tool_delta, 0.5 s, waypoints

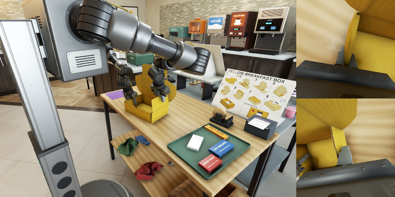R 88 426 930, 23 90 36, 73 9 -68, 0. L -109 536 1115, 28 91 30, 72 0 -69, 9. Base. Camera 1349, -1 41 91, 100 2 0

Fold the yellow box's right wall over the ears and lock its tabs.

R499481504491500496543 L501500499500501500491 B500500500
